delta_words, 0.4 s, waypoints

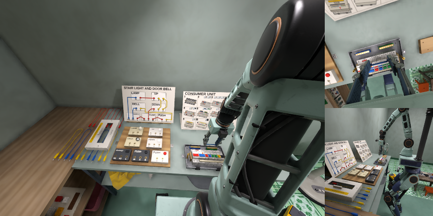R 287 565 350, 1 100 3, 100 -1 -6, 57. Base. Camera 696, 0 65 76, 100 0 0

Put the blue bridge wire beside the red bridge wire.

R right 0 tipaway 0 close 11 B505544500
